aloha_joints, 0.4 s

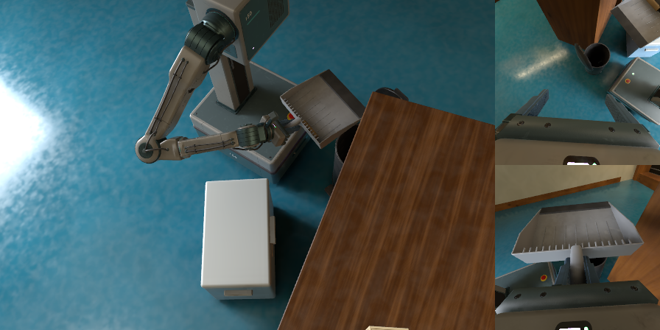R joints -15 53 136 87 -54 -40, 386 -207 715, 31 80 -51, 93 -37 0, 22. L joints 13 112 126 -62 63 -27, 441 386 959, 34 -27 -90, -83 -54 -16, 110. Torso joints 495. Camera 891 -876 2113, -35 29 -89, 80 59 -13
[0.231, 1.952, 2.191, -1.085, 1.097, -0.468, 1.00, -0.267, 0.926, 2.367, 1.520, -0.944, -0.700, 0.20, 0.495]

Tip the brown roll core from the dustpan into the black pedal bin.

[0.231, 1.947, 2.192, -1.089, 1.100, -0.466, 1.00, -0.290, 0.902, 2.357, 1.509, -0.930, -0.727, 0.00, 0.495]
